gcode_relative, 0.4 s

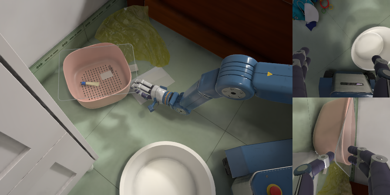R 601 -584 140, 76 -57 -31, 25 -19 95, 27, tips 0 -23 145, 12 22 147, -12 22 147. L 640 104 420, 0 0 -100, 0 -100 0, 126, tips 0 75 145, 12 -74 147, -12 -74 147. Camera 646 -105 1026, -8 -43 -90, -99 14 2

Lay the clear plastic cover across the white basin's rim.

T1 G91 G1 X0.0 Y0.0 Z0.0 A0.0 B0.0 C0.0 S12.8
T1 M100 (thumb) 0.0 5.9 0.0
T1 M100 (index) 0.0 -5.6 0.0
T1 M100 (middle) 0.0 -5.6 0.0
